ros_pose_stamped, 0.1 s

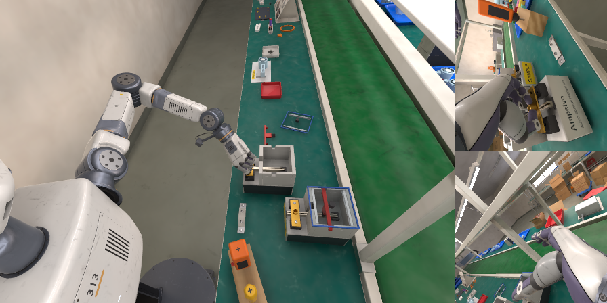R 555 -171 387, 20 97 -16, 98 -19 7, 96, tips 15 -12 123, 21 106 124, 4 106 125, -13 107 122, -28 104 102. L 471 338 107, 59 3 -80, -7 100 -1, 4, tips 18 -33 107, 18 -59 108, 6 -44 67, -10 -42 59, -22 -40 54. Camera 419 -144 774, -3 65 -76, 99 -10 -12
right_pose: {position: {x: 0.5551, y: -0.1711, z: 0.3873}, orientation: {x: -0.573, y: -0.501, z: -0.518, w: 0.390}}
right_gripper: {position: 0.0960}
right_thumb: {thumb_x: 0.0149, thumb_y: -0.0120, thumb_z: 0.1231}
right_index: {index_x: 0.0211, index_y: 0.1056, index_z: 0.1242}
right_middle: {middle_x: 0.0039, middle_y: 0.1063, middle_z: 0.1253}
right_ring: {ring_x: -0.0125, ring_y: 0.1067, ring_z: 0.1216}
right_little: {little_x: -0.0281, little_y: 0.1044, little_z: 0.1022}
left_pose: {position: {x: 0.4705, y: 0.3378, z: 0.1068}, orientation: {x: -0.033, y: 0.949, z: 0.007, w: 0.313}}
left_gripper: {position: 0.0037}
left_thumb: {thumb_x: 0.0179, thumb_y: -0.0326, thumb_z: 0.1067}
left_index: {index_x: 0.0182, index_y: -0.0587, index_z: 0.1083}
left_middle: {middle_x: 0.0063, middle_y: -0.0440, middle_z: 0.0667}
left_ring: {ring_x: -0.0096, ring_y: -0.0419, ring_z: 0.0594}
left_little: {little_x: -0.0216, little_y: -0.0402, little_z: 0.0538}

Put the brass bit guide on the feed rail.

right_pose: {position: {x: 0.5550, y: -0.1712, z: 0.3873}, orientation: {x: -0.572, y: -0.502, z: -0.518, w: 0.391}}
left_pose: {position: {x: 0.4712, y: 0.3372, z: 0.1026}, orientation: {x: -0.028, y: 0.940, z: -0.008, w: 0.339}}
left_gripper: {position: 0.0001}
left_thumb: {thumb_x: 0.0176, thumb_y: -0.0348, thumb_z: 0.1055}
left_index: {index_x: 0.0183, index_y: -0.0549, index_z: 0.1071}
left_middle: {middle_x: 0.0063, middle_y: -0.0443, middle_z: 0.0670}
left_ring: {ring_x: -0.0097, ring_y: -0.0412, ring_z: 0.0600}
left_little: {little_x: -0.0214, little_y: -0.0402, little_z: 0.0537}
